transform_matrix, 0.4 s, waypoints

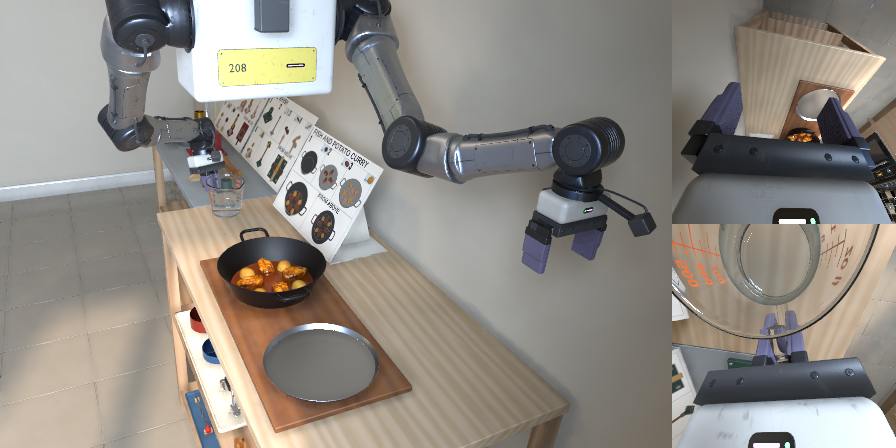R -378 -18 120, 32 10 -94, 30 -95 0, 10. L 666 258 387, 0 1 -100, 0 -100 -1, 94. Base. Camera 1157 -384 786, -79 41 -45, 44 90 5
right matrix: 0.899 0.299 0.321 -0.378 0.281 -0.954 0.100 -0.018 0.336 0.000 -0.942 0.120; gripper: 0.010
left matrix: 1.000 0.000 0.001 0.666 0.000 -1.000 0.005 0.258 0.001 -0.005 -1.000 0.387; gripper: 0.094
base: 0.000 0.000 0.000

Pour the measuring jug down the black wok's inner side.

right matrix: 0.900 0.285 0.330 -0.373 0.266 -0.959 0.102 -0.017 0.345 -0.004 -0.938 0.146; gripper: 0.000
left matrix: 1.000 0.000 0.001 0.665 0.000 -1.000 0.005 0.258 0.001 -0.005 -1.000 0.387
